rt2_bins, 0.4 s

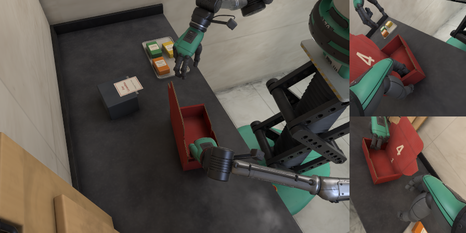R 482 -98 128, 1 0 -100, 74 67 1, 62, tips 15 8 125, 24 85 125, 6 85 125, -10 40 66, -21 39 60. L 479 208 23, 0 -1 -100, -4 100 -1, 10, tips 15 -34 123, 24 -59 124, 6 -60 124, -10 -43 56, -22 -42 51. Base. Camera 632 571 743, -9 -61 -79, -99 15 0

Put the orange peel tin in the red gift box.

0 144 73 128 128 128 85 90 128 128 128 128 128 128 128 128 128 128 128 128 128 128 128 123 128 164 128 128 128 184 128 135 129 128 122 129 128 122 130 128 130 134 128 130 133 128 128 128
